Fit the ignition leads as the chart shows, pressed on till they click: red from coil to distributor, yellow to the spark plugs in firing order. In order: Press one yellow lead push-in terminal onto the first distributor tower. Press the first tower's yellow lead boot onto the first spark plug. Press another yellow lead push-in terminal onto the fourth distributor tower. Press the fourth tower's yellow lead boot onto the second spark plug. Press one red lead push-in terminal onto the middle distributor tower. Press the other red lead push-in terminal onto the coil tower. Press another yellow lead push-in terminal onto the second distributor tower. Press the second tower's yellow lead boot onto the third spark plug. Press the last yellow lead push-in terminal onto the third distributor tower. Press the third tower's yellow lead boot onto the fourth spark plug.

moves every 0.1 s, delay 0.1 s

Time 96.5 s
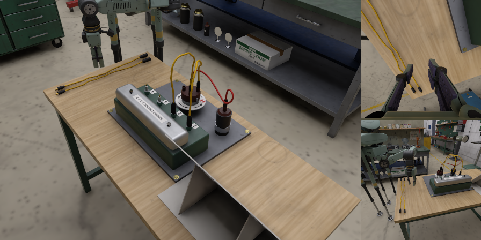C542 R404679543496600499527500404036e484626586

R445513490496486510500e474507482
R444513489495486510500e472506483
R445513489494486509500e471506484
R451515491495488508500e474508486
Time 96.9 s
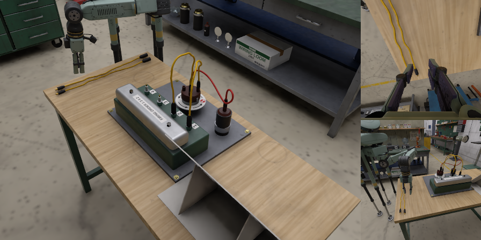C542 R381685539484598492546500411036e472629578

R457518492495490507500e478507489
R468522493496492506500e483509491
R480525495497495504500e489511493
R491525497e497511496
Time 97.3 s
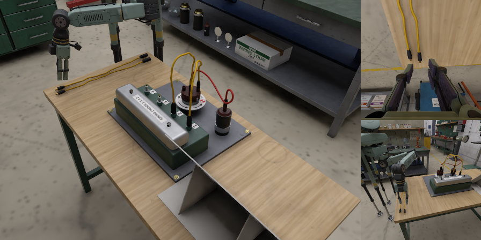C542 R365692536478596485558500419036e464632574

R497521499
R500511500499500501500
R500504500
hold
